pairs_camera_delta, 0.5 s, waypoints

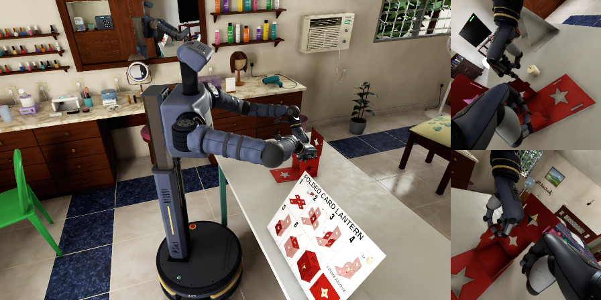R 406 54 1418, 24 74 62, 78 -53 33, 0, tips 21 44 80, 18 46 124, 6 44 74, -10 40 66, -22 39 59. L 386 16 1526, 4 86 51, -28 -48 83, 0, tips 17 -34 107, 20 -47 106, 7 -45 62, -10 -43 56, -22 -42 51. Base. Camera 917, -3 -86 -52

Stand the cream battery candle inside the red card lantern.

R: position x=-19 y=+57 z=-53 rotation rx=+0.6 ry=+9.9 rz=+6.2 thumb thumb_x=+0 thumb_y=+0 thumb_z=+0 index index_x=+0 index_y=+2 index_z=+1 middle middle_x=+0 middle_y=+0 middle_z=+0 ring ring_x=+0 ring_y=+1 ring_z=+0 little little_x=+0 little_y=+0 little_z=+1 | L: position x=+0 y=+4 z=+3 rotation rx=+0.1 ry=-0.2 rz=+0.4 thumb thumb_x=+1 thumb_y=-15 thumb_z=-8 index index_x=+6 index_y=+20 index_z=-24 middle middle_x=+0 middle_y=+0 middle_z=+1 ring ring_x=+0 ring_y=+0 ring_z=+0 little little_x=+0 little_y=+0 little_z=+0 | base forward=+0 left=+0 turn_left=+0.0
